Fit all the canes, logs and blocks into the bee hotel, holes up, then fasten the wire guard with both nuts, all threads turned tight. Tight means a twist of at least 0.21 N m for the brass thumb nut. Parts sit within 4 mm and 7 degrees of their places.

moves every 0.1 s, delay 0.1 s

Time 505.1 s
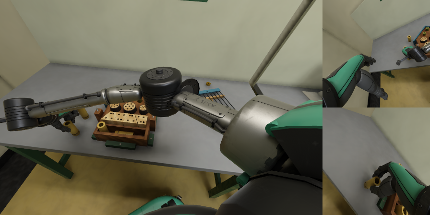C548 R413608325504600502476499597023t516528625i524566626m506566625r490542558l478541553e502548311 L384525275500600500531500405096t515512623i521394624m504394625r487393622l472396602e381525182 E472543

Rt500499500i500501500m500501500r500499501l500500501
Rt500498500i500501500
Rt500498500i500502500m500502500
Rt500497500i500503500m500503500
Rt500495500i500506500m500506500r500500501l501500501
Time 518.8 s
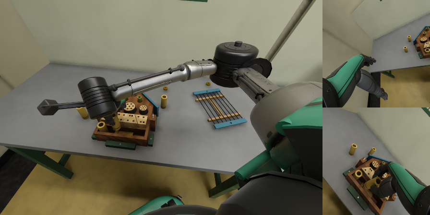C548 R461590321499600501476498597023t515528624i523565625m506567625r490543556l478542551e546539330 L384525275500600500531500405096t515512623i521394624m504394625r487393622l472396602e381525182 E472543

hold
R500492500
R498482500
R486470500
R470465501e470483499
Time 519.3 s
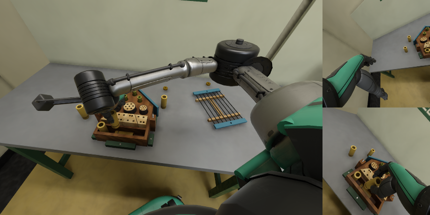C548 R460585321499600501476499597023t515528624i523565625m506567625r490543556l478542551e546538330 L384525275500600500531500405096t515512623i521394624m504394625r487393622l472396602e381525182 E472543

R452473502500500499500e454484495
R438486504e443490489
R431495504501500499500e438495482
R431501504501500499500e439497476
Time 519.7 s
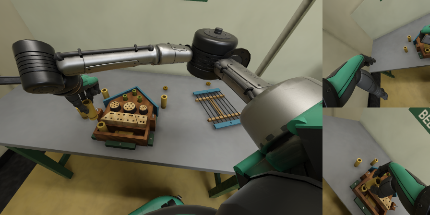C548 R440576322500600501476499597023t515528624i523565625m506567625r490543556l478542551e529532328 L384525275500600500531500405096t515512623i521394624m504394625r487393622l472396602e381525182 E472543

R434510504e444501472
R440522504e451508470
R461542503e469519478
R483555502e487525488
